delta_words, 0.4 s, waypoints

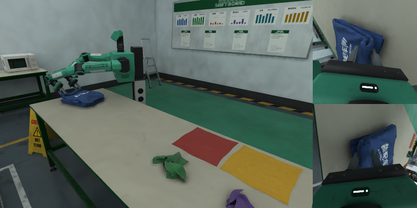R -842 579 1866, 64 73 -24, 68 -68 -27, 39. L -912 576 1685, 64 73 -24, -68 68 26, 40. Base. Camera 1459, 0 37 93, 100 0 0

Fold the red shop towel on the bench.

R left 16 up 25 away 7 tipaway 2 tipleft 5 open 3 L left 15 up 25 away 6 tipaway 2 tipleft 5 open 5 B500500500
